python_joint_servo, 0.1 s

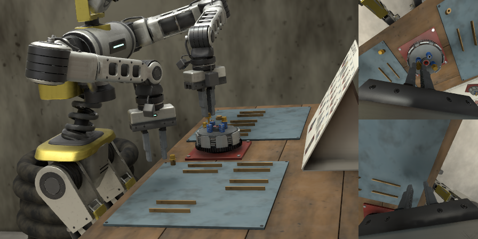R joints 106 70 -119 140 -98 76 -51, 284 -241 62, 0 0 -100, -86 -51 0, 28. L joints 104 13 -102 104 -79 78 47, 365 -14 117, 0 0 -100, 66 75 0, 12. Torso joints 390. Base. Camera 801 -1585 471, -31 93 -22, 95 29 -10
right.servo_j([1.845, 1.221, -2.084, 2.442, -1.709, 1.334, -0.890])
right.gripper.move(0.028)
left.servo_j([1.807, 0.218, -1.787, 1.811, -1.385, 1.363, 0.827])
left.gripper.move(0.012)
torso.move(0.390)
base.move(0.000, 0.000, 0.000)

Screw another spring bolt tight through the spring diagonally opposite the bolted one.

left.servo_j([1.798, 0.219, -1.793, 1.810, -1.393, 1.354, 0.823])
left.gripper.move(0.008)
